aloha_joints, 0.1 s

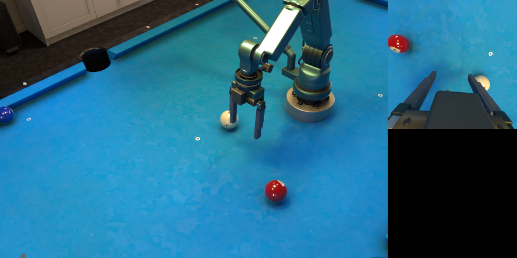R joints -5 17 106 0 53 5, 282 -14 97, 7 1 -100, 0 -100 -1, 80. Camera 850 514 815, -44 -59 -68, -75 65 -8
[-0.091, 0.300, 1.853, 0.003, 0.920, 0.089, 1.00]

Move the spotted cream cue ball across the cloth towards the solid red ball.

[0.149, 0.264, 1.921, 0.007, 0.905, -0.154, 1.00]
